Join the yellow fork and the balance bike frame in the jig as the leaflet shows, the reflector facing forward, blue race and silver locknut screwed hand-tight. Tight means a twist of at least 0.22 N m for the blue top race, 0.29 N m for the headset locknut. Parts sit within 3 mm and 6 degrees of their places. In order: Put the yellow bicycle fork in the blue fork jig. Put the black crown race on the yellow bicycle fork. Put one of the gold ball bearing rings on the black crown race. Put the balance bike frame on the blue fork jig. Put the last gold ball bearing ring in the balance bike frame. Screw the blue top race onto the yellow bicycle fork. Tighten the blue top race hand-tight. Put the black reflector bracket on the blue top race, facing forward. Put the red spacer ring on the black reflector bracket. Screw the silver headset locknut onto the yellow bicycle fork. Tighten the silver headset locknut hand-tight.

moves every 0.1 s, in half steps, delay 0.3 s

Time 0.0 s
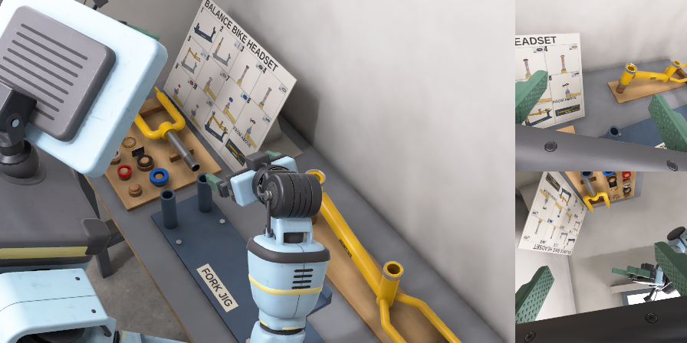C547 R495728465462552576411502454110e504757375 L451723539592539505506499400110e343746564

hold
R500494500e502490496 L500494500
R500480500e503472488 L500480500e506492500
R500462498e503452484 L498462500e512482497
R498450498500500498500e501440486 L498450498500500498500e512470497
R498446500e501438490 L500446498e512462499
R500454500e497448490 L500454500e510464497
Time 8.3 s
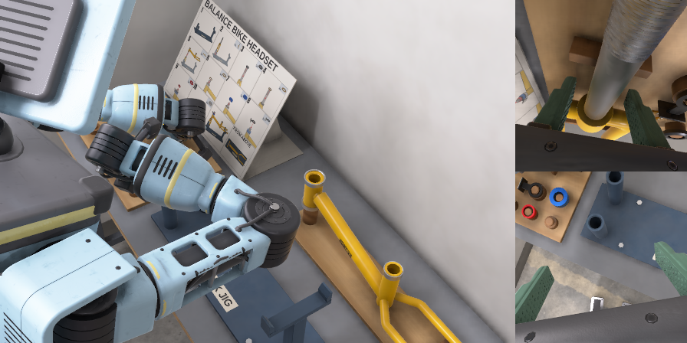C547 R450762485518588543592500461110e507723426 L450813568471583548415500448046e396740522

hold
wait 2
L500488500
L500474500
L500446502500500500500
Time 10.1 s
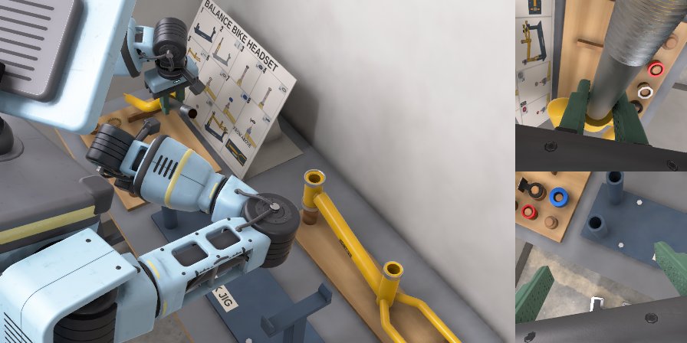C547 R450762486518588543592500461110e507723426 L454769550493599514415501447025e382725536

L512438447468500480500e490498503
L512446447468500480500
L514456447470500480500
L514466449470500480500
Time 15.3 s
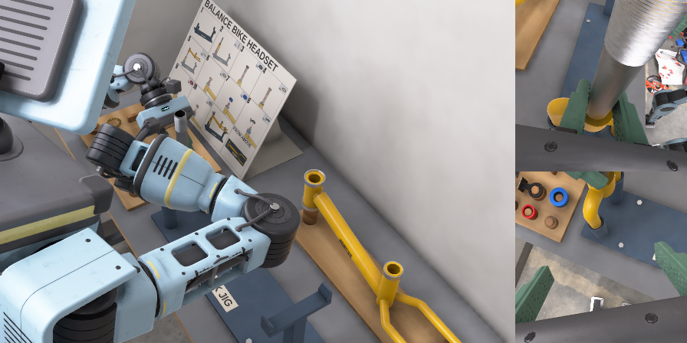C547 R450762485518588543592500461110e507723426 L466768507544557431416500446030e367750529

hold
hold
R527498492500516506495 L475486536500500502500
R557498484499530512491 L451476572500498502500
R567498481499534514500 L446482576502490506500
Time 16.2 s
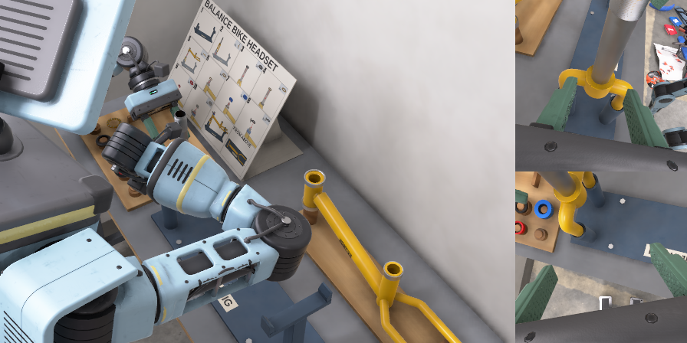C547 R460761483519590540584506445101e512724419 L458765519545559433418499443051e360747533

R565498481499536510496 L448514550505466516500
R567496481501534508500 L450514550507466514500
R567496481501534508495 L449514548507466512500
R565498481499536508500 L449514548505464512500
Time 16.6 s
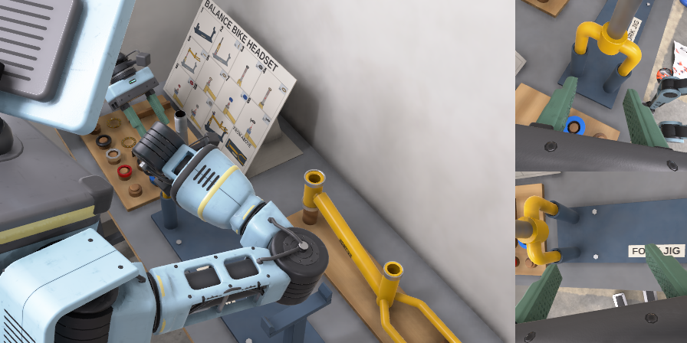C547 R473761479521592534568512428091e517725408 L447767529551567446431494428051e346743535

R565498481501536508496 L449518548505464510500
R565500483501536508500 L451522546505464508500
R567502483500536506497 L455526541505464508497
R565504485500534506500 L457532541505464508500
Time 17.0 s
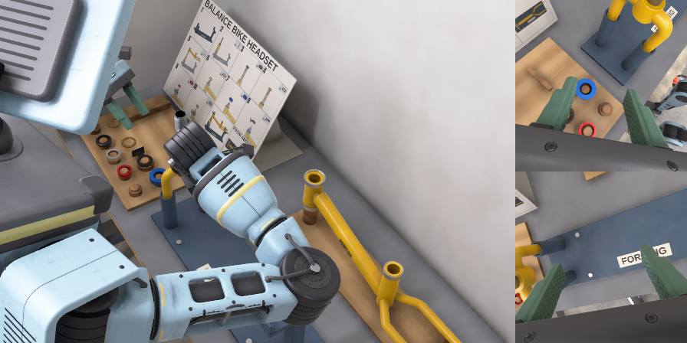C547 R489760474523593527541516410082e521724399 L435770541556575466457491410051e332739534

R565504485500536506500 L459536541504464506500
R565506485500536504500 L463540537504464502500
R565508487502536504496 L464546535506464502500
R565510489502536504500 L466550535506464502500
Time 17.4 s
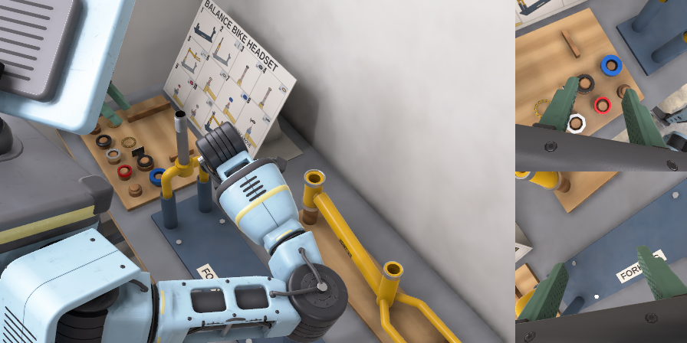C547 R503760470525595521515518403075e523724391 L424776551558580485484493402048e320735532

R565512489502536504500 L468554532504462500500
R563512489502536502500 L468556530504462498500
R564514491502536502500 L468556530506464496500
R564516493502536502500 L470556530506464496500
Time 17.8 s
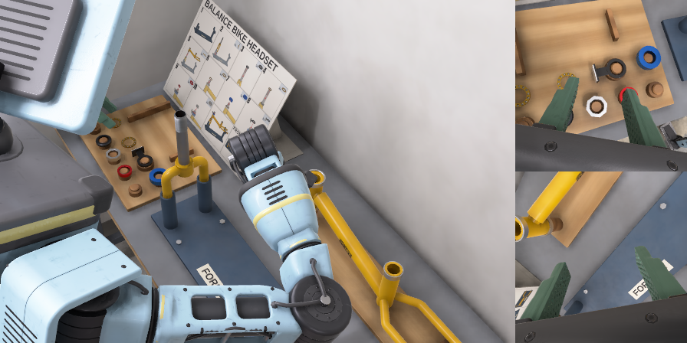C547 R516762467526595516490519402071e524724386 L417784558558581502509497400048e312734529

R564518493502536502500 L472554528506466496500
R566520493502536500500 L483532517504478496500
R564520493502536500500 L494510506
R564518493502536500500
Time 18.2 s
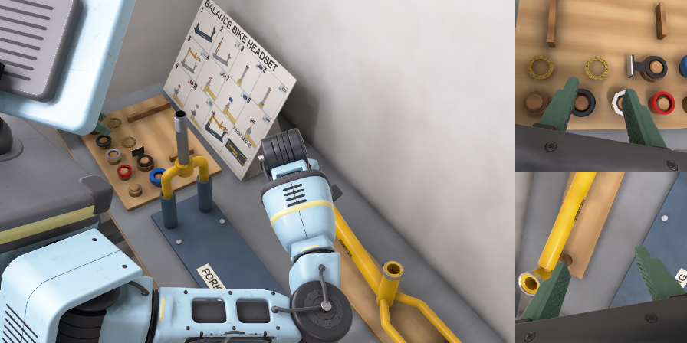C547 R532765465528596509459520411071e524725385 L409799566556579524540500408048e308736525

R564520493504536498500 L500500500
R564520493504534498500
R564518493504534498500
R566518493504536496500
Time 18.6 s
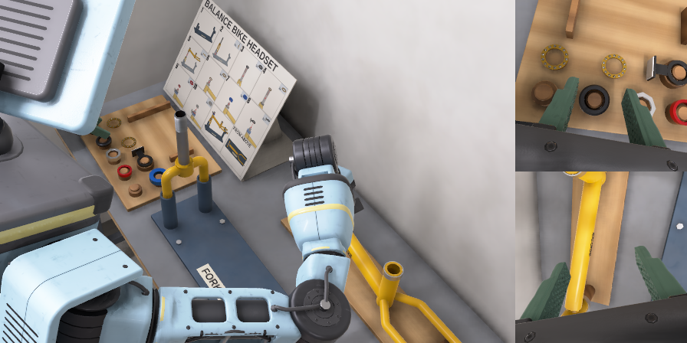C547 R547770463529596502436521426071e523726386 L407803568555578531548500412048e308738523

R560518496502534496500
R536510497502520498500
hold
hold
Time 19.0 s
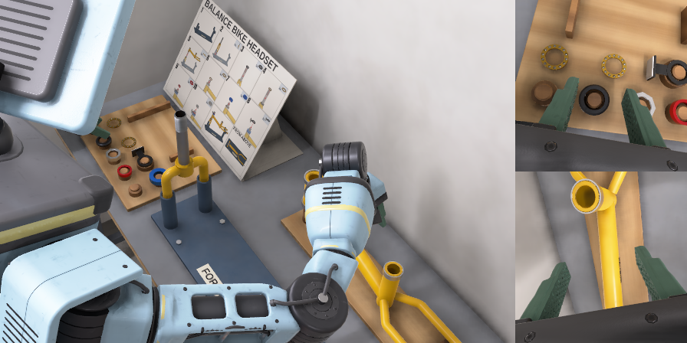C547 R561774461530595496419524447071e522726390 L407803568555578531548500412048e308738523

hold
L500522504
L500544506
L500548502
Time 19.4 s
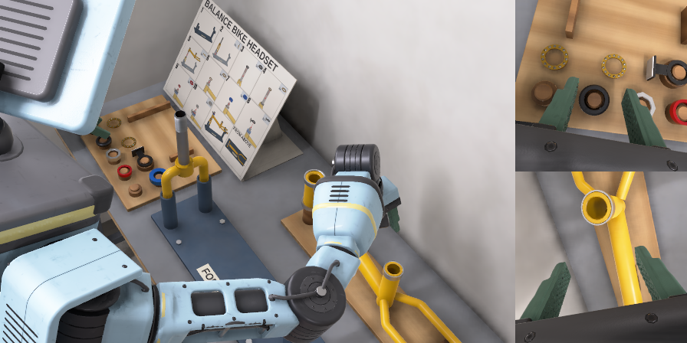C547 R566775461531595494414525455071e522726392 L407803568555578531548500412048e308738523

L500536500
R500500500 L498522500
hold
L500502500
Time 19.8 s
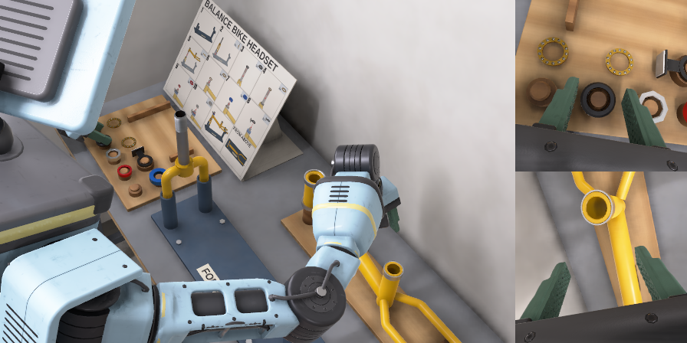C547 R566775461531595494415525454071e522726392 L407810569555578530548500412048e310742522

L500500500500500500460
L500500500500500500460
L500500500500500500460
L500500500500500500490
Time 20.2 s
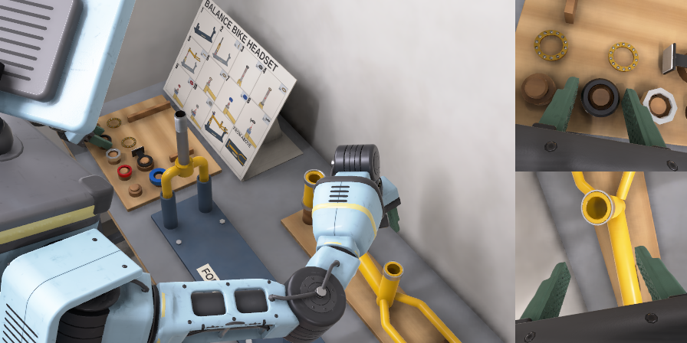C547 R566775461531595494415525454071e522726392 L407813569555578531548500412048e310744522

L500500500500500500490
L500500500500500500490
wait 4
L502474498
L504446496
L511420487500504500500
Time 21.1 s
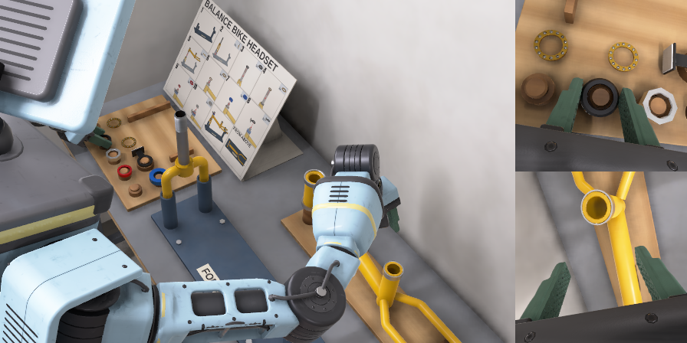C547 R566775461531595494415525454071e522726392 L407813569555578531548500412040e310744522

L520406478498506500500e491456519
L524398476498506500500e496456520
L522400476500508500500
L522398476500508500500
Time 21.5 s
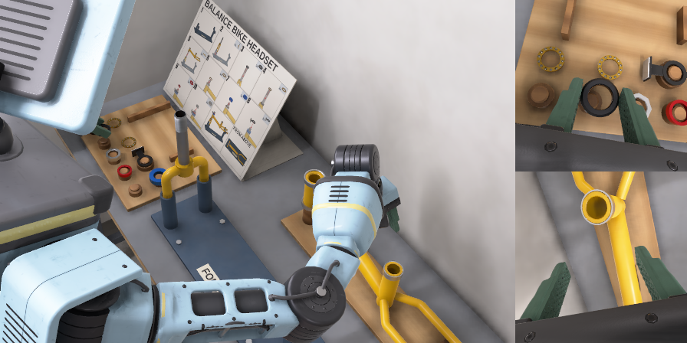C547 R566775461531595494415525454071e522726392 L408802567555578530547500412040e308739523

L524398476498506500500
L524400476500506500500
L522400476500508500500
L522400476500508500500
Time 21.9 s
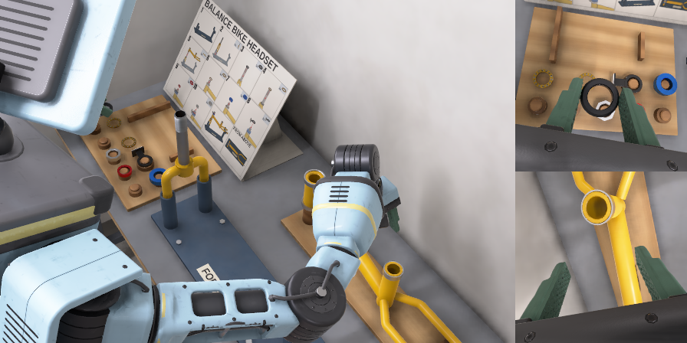C547 R566775461531595494415525454071e522727392 L414777562557578527542500409040e308731527

L524402474500506500500
L530408470500506500500
L534418467500508500500
L539430461498508500500
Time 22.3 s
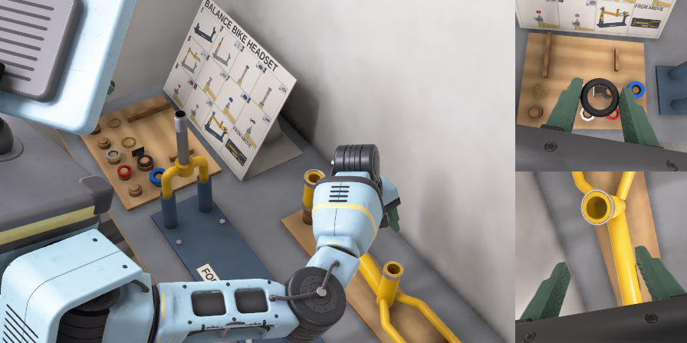C547 R566775461531595494415525454071e522727392 L419754556558578524537500407040e311727531

L545442455498506500500
L552456448500506500500
L560466443500506500500
L565478437500506500500
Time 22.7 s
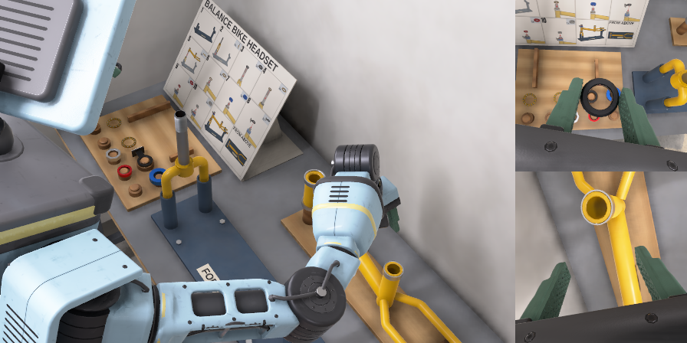C547 R566775461531595494415525454071e522727392 L426738550559578520533500406040e323728536

L571488431500506500500
L575496428500506498500
L577498426500508498500
L577500426500508500500
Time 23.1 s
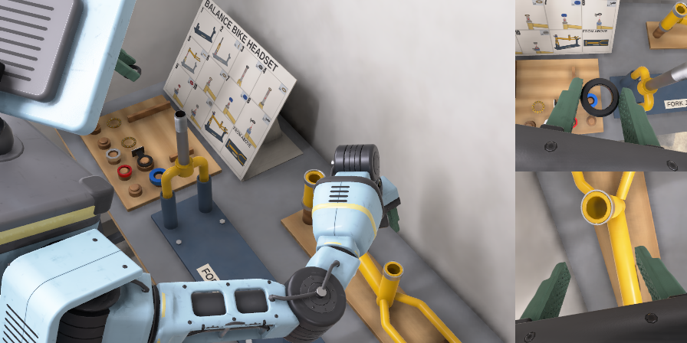C547 R566775461531595494415525454071e522727392 L441730535560578517528500404040e342729540

L573500428500506500500
L560508439500504498500
L543516457500504498500
L522518476
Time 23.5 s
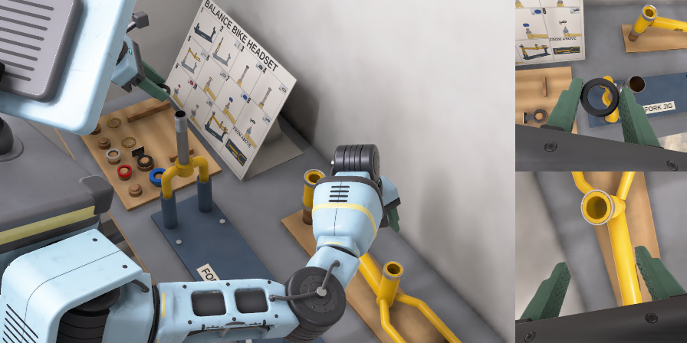C547 R566775461531595494415525454071e522727392 L458730519561578514523500403040e364731540

L508520493
L500512500
hold
hold
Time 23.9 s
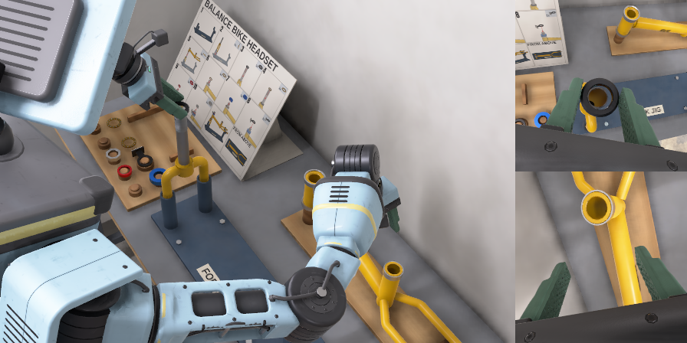C547 R566775461531595494415525454071e522727392 L466733510562578513520500402040e376732536

hold
L500504502500500502500
L502508502
L502512502
L500522500
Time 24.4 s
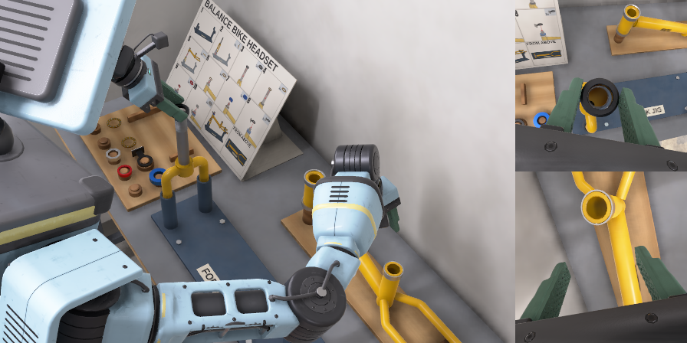C547 R566775461531595494415525454071e522727392 L465734510562578513520500402040e375733536

L500546500
L500572502e471532494
L500584502
L500586500
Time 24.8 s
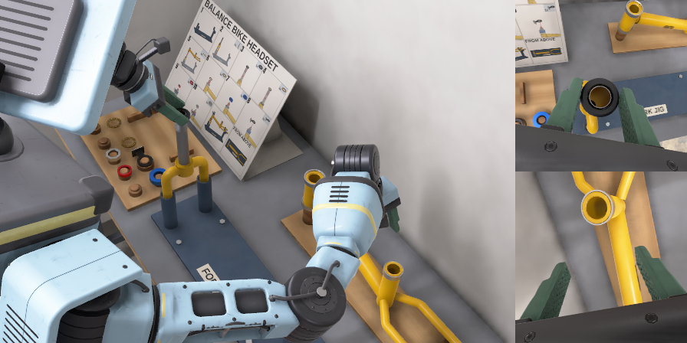C547 R566775461531595494415525454071e522727392 L466739511561578513520500402040e374734536

L500588500
L500586502
L500568502
L500548500
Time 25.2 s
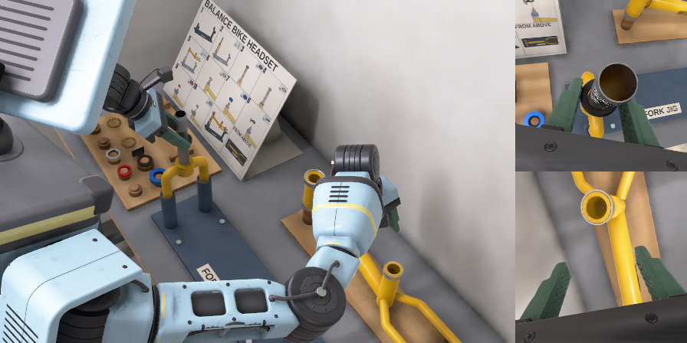C547 R566775461531595494415525454071e522727392 L466757511561578513520500402040e368743534

L502524500
hold
hold
L500504502
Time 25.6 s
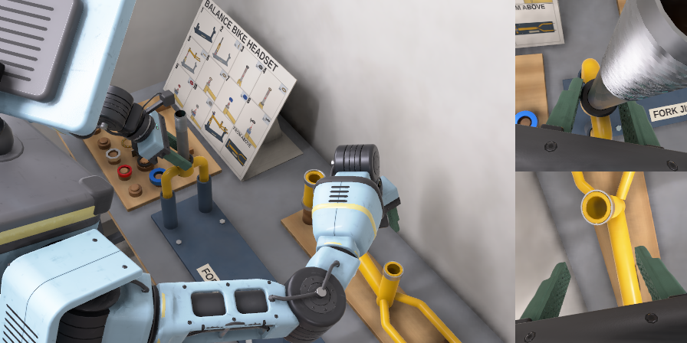C547 R566775461531595495415525454071e522727392 L466770510562578513520500402040e363750530

L500502502500500502514
L502502502500500502511
hold
L500498498
hold
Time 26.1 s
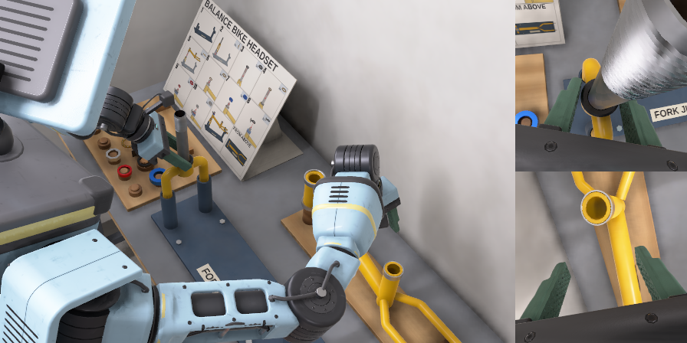C547 R566775461531595494415525454071e522727392 L465771511561578513521501402050e363750530

hold
hold
hold
L462482495
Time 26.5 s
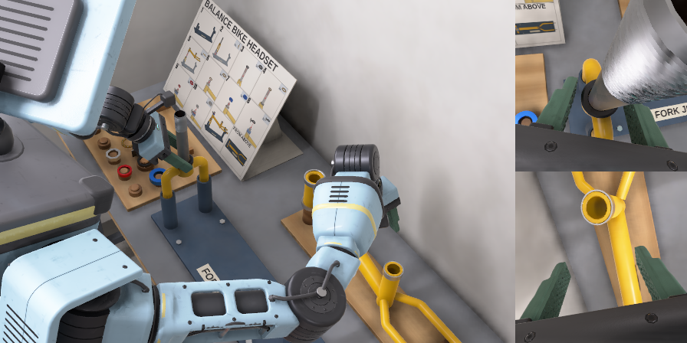C547 R566775461531595494415525454071e522727392 L466770511561578513520501402051e363750530

L424466498500498500500
L420478530500492500500
L435498563498488502500e419472516
L444510586498486502500
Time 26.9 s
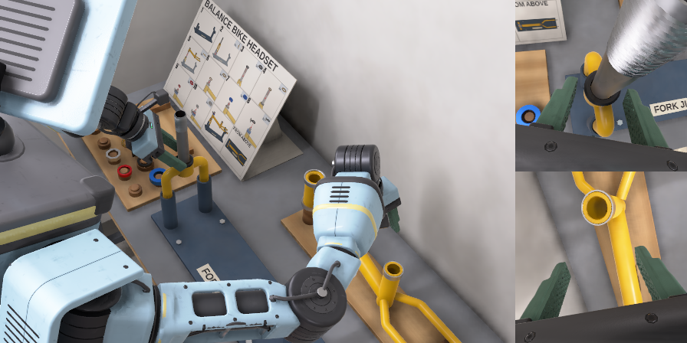C547 R566775461531595494415525454071e522727392 L460768510561578513521501402051e361749531

L447512594500484502497
L447514594500484502500
L447514596500484500500
L447516596500484500500
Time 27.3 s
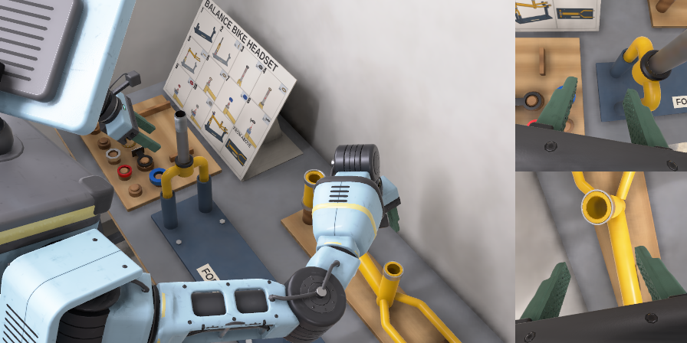C547 R566775461531595495415525454071e522727392 L446767525559579518530500404051e343744534

L449516594500484500500
L451520592500484500500
L450528588500484500500e462476495
L454538584502484500500e469482494
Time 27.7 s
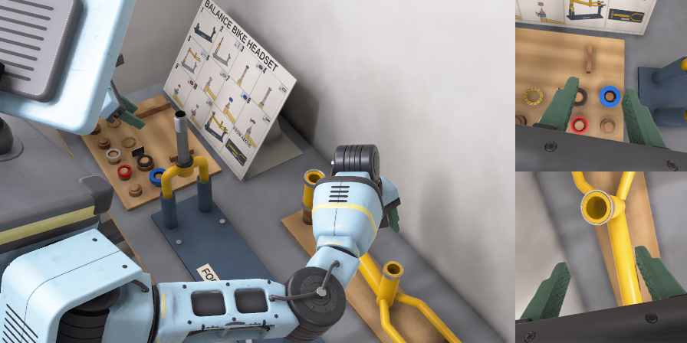C547 R566775461531595494415525454071e522727392 L436770543556579524540500408048e328738534

L458548579502484500500
L459560573500484500500
L461566571500484500500
L463574567502484498500
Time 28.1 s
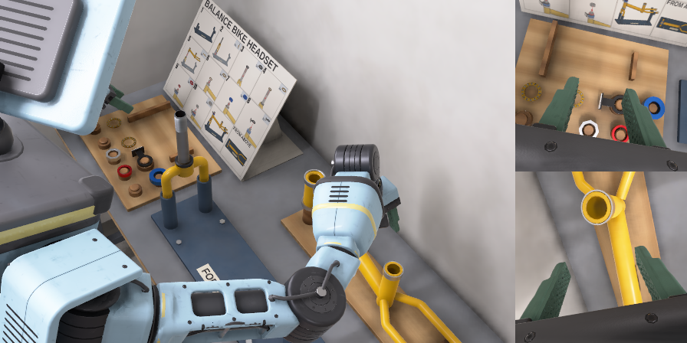C547 R566775461531595495415525454071e522727392 L425776563553579531551500414048e320733533

L465580563502484498500
L466582561502484498500
L470576556502484498500
L480546534
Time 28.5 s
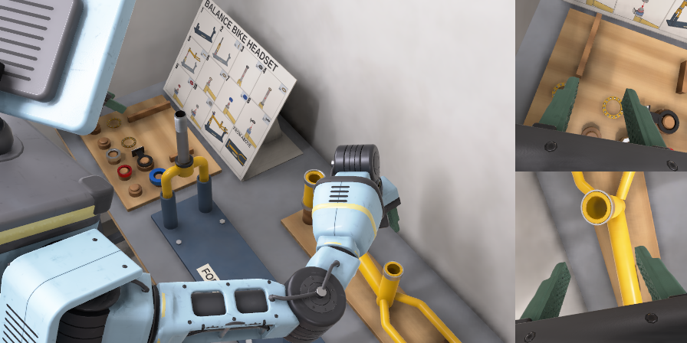C547 R566775461531595494415525454071e522727392 L415794581549578538562500421048e318736530

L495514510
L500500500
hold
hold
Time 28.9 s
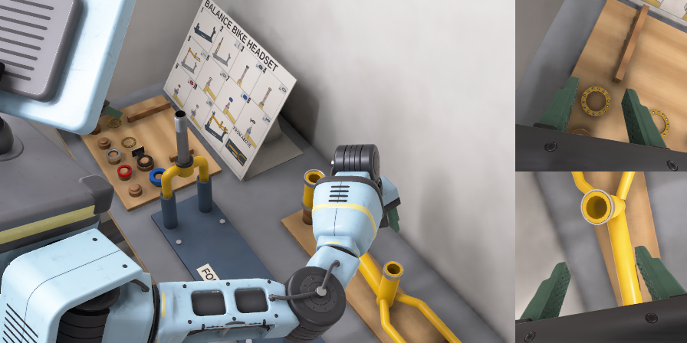C547 R566775461531595494415525454071e522727392 L410806590546578543568500427048e320742529

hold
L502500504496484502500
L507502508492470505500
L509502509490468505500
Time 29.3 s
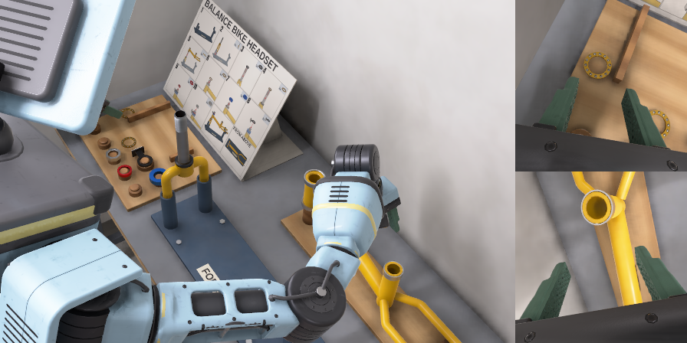C547 R566775461531595494415525454071e522727392 L410806590546578543568500427048e320742529

L505502512492468505500e533512506
L505500510494466502500
L505502508494466502500
L505500510496466502500
